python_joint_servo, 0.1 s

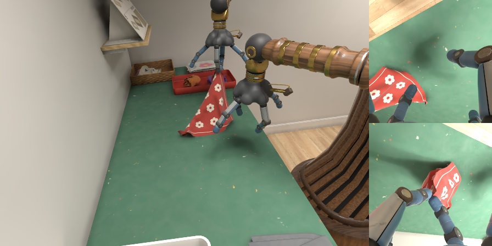R joints 47 89 -111 106 84 -62 -6, 663 -196 229, 6 13 -99, 41 90 14, 0, tips 0 -10 179, 141 0 160, -1 9 176, -140 0 160. L joints 53 59 -98 105 62 -83 -15, 625 161 150, 3 -17 -99, -35 92 -16, 90, tips 0 55 179, 139 0 161, 0 -55 179, -140 0 160. Torso joints 482. Base. Camera 867 926 644, 0 -85 -52, -99 7 -10
right.servo_j([0.828, 1.558, -1.940, 1.847, 1.466, -1.077, -0.110])
right.gripper.move(0.000)
right.move_thumb(0.000, -0.010, 0.179)
right.move_index(0.141, 0.000, 0.160)
right.move_middle(-0.001, 0.009, 0.176)
right.move_ring(-0.140, 0.000, 0.160)
left.servo_j([0.931, 1.029, -1.709, 1.841, 1.088, -1.441, -0.270])
left.gripper.move(0.090)
left.move_thumb(0.000, 0.055, 0.179)
left.move_index(0.139, 0.000, 0.161)
left.move_middle(0.000, -0.055, 0.179)
left.move_ring(-0.140, 0.000, 0.160)
torso.move(0.482)
base.move(0.000, 0.000, 0.000)

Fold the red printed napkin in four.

right.servo_j([0.845, 1.545, -1.956, 1.838, 1.453, -1.066, -0.130])
right.move_thumb(0.000, -0.006, 0.176)
right.move_middle(0.000, -0.001, 0.171)
left.servo_j([0.938, 1.029, -1.725, 1.864, 1.054, -1.427, -0.271])
left.move_index(0.140, 0.000, 0.160)
left.move_middle(0.000, -0.054, 0.179)
